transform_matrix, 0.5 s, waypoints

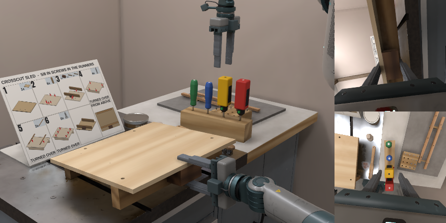R 405 -525 278, 0 0 -100, -50 -86 0, 62. L 471 -38 73, 83 -55 -9, -7 5 -100, 60. Base. Camera 310 1064 624, 18 -93 -32, -98 -19 1
right matrix: 0.863 -0.505 -0.001 0.405 -0.505 -0.863 -0.003 -0.525 0.001 0.003 -1.000 0.278; gripper: 0.062
left matrix: -0.550 -0.073 0.832 0.471 -0.835 0.049 -0.548 -0.038 -0.001 -0.996 -0.088 0.073; gripper: 0.060
base: 0.000 0.000 0.000

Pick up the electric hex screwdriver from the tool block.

right matrix: 0.863 -0.505 -0.001 0.405 -0.505 -0.863 -0.002 -0.526 0.001 0.003 -1.000 0.278
left matrix: -0.531 -0.024 0.847 0.465 -0.848 0.013 -0.530 -0.031 0.002 -1.000 -0.027 0.052; gripper: 0.020
